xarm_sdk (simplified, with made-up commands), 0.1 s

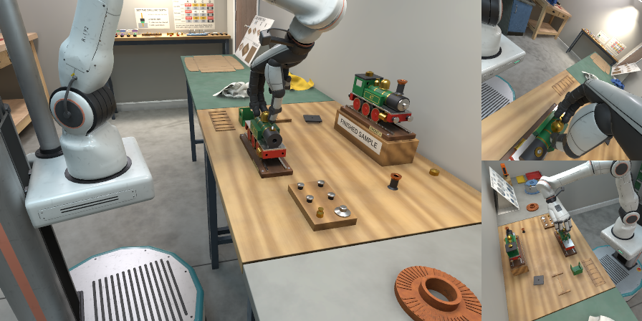R 489 -168 982, 0 0 -100, -4 100 0, 33, tips 22 39 177, 34 94 179, 8 94 178, -14 57 94, -31 55 84. Base. Camera 89 -829 1260, 39 79 -48, 90 -44 1
arm.set_servo_cartesian([488.5, -167.9, 982.1, 179.7, 0.1, -177.8])
arm.set_gripper_position(206)
arm.move_thumb(21.7, 39.5, 176.7)
arm.move_index(34.2, 93.8, 178.5)
arm.move_middle(8.4, 93.8, 178.3)
arm.move_ring(-14.0, 57.4, 93.8)
arm.move_little(-30.6, 55.1, 84.3)
base.move(0.0, 0.0, 0.0)

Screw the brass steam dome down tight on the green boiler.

arm.set_servo_cartesian([488.5, -168.1, 981.8, 179.8, -0.1, -177.9])
arm.set_gripper_position(144)
arm.move_thumb(21.7, 44.5, 176.8)
arm.move_index(33.2, 86.8, 178.5)
arm.move_middle(9.4, 87.8, 178.3)
arm.move_ring(-14.0, 57.4, 93.9)
arm.move_little(-30.3, 55.0, 84.2)
base.move(0.1, 0.1, 0.0)
